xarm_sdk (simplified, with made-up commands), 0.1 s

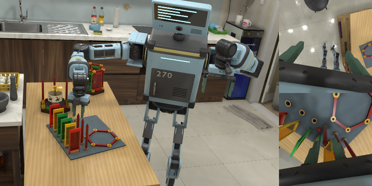R 465 -469 165, 1 0 -100, 2 100 0, 34. L 549 212 460, 0 0 -100, 0 -100 0, 110. Base. Camera 1977 6 1025, -91 -9 -41, -15 98 11
right.set_servo_cartesian([465.3, -468.9, 165.2, 180.0, 0.3, 179.0])
right.set_gripper_position(262)
left.set_servo_cartesian([548.8, 212.0, 459.7, -179.9, 0.0, 0.1])
left.set_gripper_position(850)
base.move(0.0, 0.0, 0.0)

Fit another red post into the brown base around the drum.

right.set_servo_cartesian([465.2, -468.9, 144.2, 180.0, 0.3, 179.0])
left.set_servo_cartesian([548.8, 212.1, 459.7, -179.9, 0.0, 0.1])
base.move(-0.3, 0.1, 0.0)
